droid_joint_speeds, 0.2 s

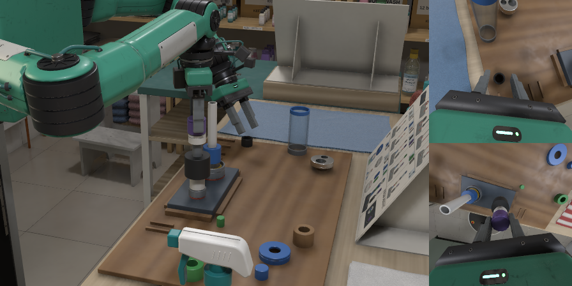R joints 88 28 -82 110 -90 97 56, 510 -58 201, 1 0 -100, 43 -90 0, 37. L joints 73 73 -95 126 49 -48 -137, 532 294 66, 52 -24 -82, -41 -91 0, 46. Torso joints 692. Base. Camera 859 -1105 619, -26 88 -39, 96 29 1

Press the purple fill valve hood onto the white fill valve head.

[-0.01, 0.00, -0.01, 0.00, -0.01, -0.01, 0.00, 0.99, -0.01, -0.01, 0.00, -0.01, -0.02, 0.01, 0.01, 0.59, -0.001, 0.000, 0.000, 0.00]
